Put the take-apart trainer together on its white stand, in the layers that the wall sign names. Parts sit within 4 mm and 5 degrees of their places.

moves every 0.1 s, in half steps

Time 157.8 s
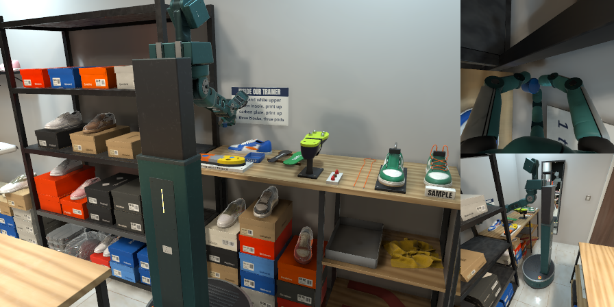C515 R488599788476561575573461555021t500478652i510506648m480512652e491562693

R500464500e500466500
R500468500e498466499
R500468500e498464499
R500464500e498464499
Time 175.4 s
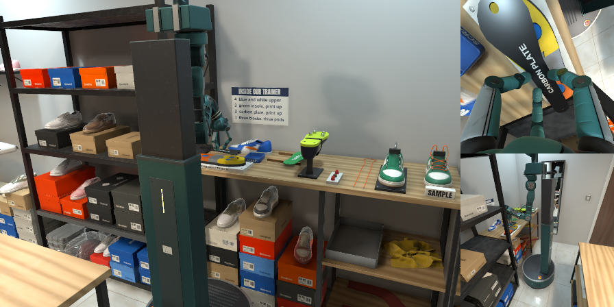C515 R482615692497600498400497497032t500479651i525515654m481511652e463583633

R485528490489486500500
R495516496496494500500
hold
hold
hold
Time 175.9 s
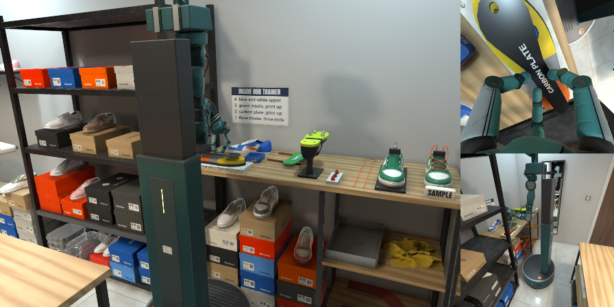C515 R481618691497600494400497493032t500479651i525515654m481511652e463584632

R501502503498502499500
R503504503497502501500
R502506505497502503500
R502504505
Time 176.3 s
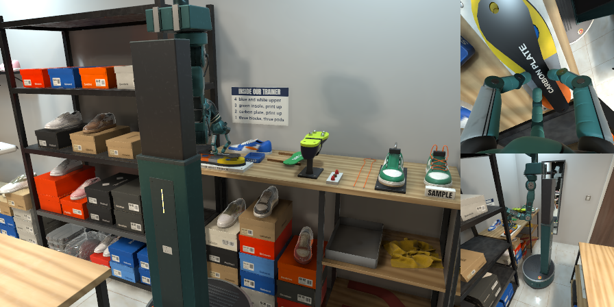C515 R482619692496600493400495494032t500479651i525515654m481511652e463583633

R501502503497500501500
R500502500
R500504500
R500506500
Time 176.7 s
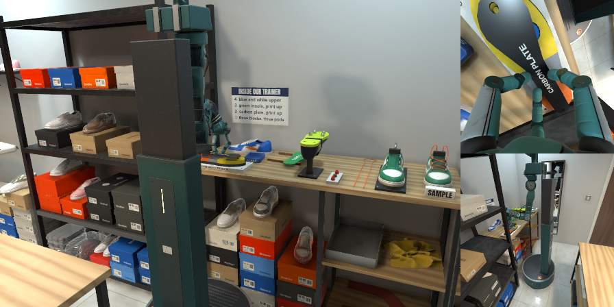C515 R482620692495600492400495494032t500479651i525515654m481511652e463583634

R500508500
R500508500
R500510500
R500512500
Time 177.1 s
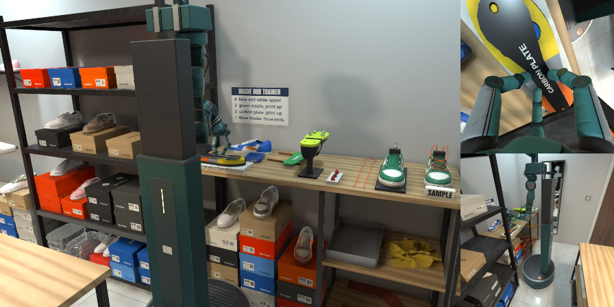C515 R482621692495600492400495494032t500479651i525515654m481511652e463583633

R500508500
hold
hold
Rt500501500i492495497m502499499
Rt500494501i498499498m496502500
